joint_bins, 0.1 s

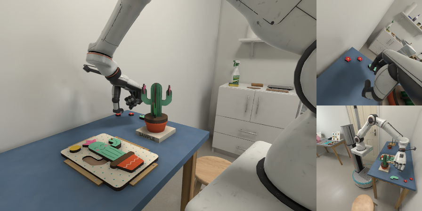R joints -5 43 85 -67 67 94, 731 -80 60, 2 -4 -100, 21 -98 4, 23, tips 23 35 155, 24 98 157, 9 62 105, -14 57 94, -31 55 85. Torso joints 516. Base. Camera 72 340 319, 70 -66 -28, -68 -73 2

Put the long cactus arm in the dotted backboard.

134 131 124 127 132 115 44 128 128 128 128 128 128 128 128 128 128 128 128 128 128 128 128 128 128 128
